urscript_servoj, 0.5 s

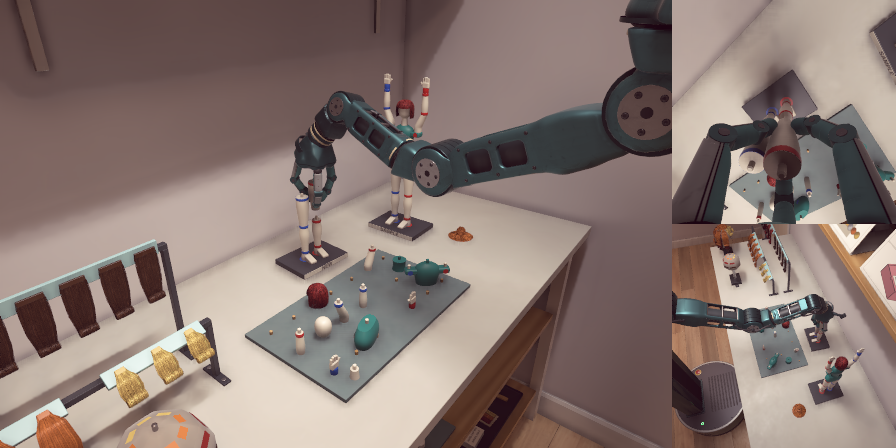R joints 7 58 55 18 -71 150, 730 -48 165, 11 -4 -99, -92 -38 -9, 19, tips 0 -17 151, 15 9 151, -16 9 151. Torso joints 598. Base. Camera -10 674 596, 61 -66 -44, -74 -67 -2
servoj([0.1155, 1.0091, 0.9561, 0.3086, -1.2366, 2.6171])
rq_move(222)
set_thumb([0.000, -0.017, 0.151])
set_index([0.015, 0.009, 0.151])
set_middle([-0.016, 0.009, 0.151])
set_torso([0.598])
set_base([0.000, 0.000, 0.0000])

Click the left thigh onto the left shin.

servoj([0.1164, 0.9966, 0.9566, 0.3115, -1.2236, 2.6122])
rq_move(247)
set_thumb([0.000, 0.001, 0.140])
set_index([-0.007, -0.005, 0.135])
set_middle([0.009, -0.006, 0.135])
set_base([0.000, 0.000, 0.0005])
